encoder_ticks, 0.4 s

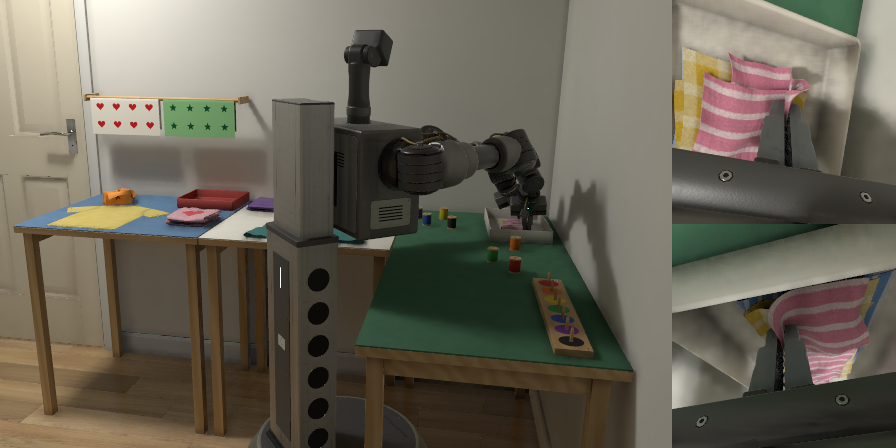R joints 94 -10 -122 42 -41 18 104, 736 53 800, 35 33 -88, -78 63 -8, 4. L joints 90 -1 -128 25 -43 11 5, 842 193 799, 57 3 -82, 65 -62 43, 2. Torso joints 604. Base. Camera -781 -1461 1332, 45 86 -25, 89 -46 1
3119,1939,661,2523,1587,2249,3232,4,3071,2040,586,2334,1564,2174,2106,2,604,0,0,2048

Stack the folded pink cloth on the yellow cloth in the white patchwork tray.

3123,1958,671,2551,1597,2216,3235,38,3072,2049,599,2345,1585,2154,2108,37,604,0,0,2048
